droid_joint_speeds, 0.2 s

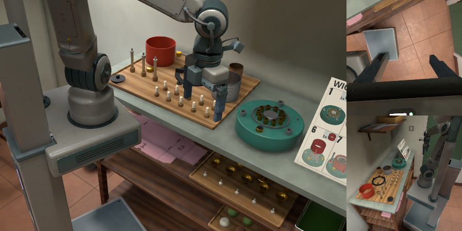R joints -38 -21 -90 115 -23 67 -42, 214 -352 300, 0 0 -100, 0 -100 0, 110. Torso joints 586. Base. Camera -280 -886 786, 49 64 -59, 82 -58 4

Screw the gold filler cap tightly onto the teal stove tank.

[0.02, 0.00, 0.01, 0.00, 0.00, 0.00, -0.01, 0.00, 0.000, 0.066, 0.003, 0.49]
